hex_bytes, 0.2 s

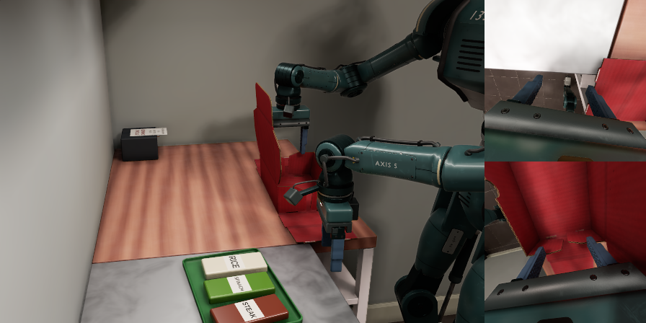R 125 424 1258, 0 100 1, -99 1 -15, 80. L 178 494 830, 2 100 0, -2 0 100, 84. Base. Camera 508, 0 34 94, 100 0 0

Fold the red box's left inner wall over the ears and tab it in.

8008008008008008004637E88137F87EBAA98063BA800800800
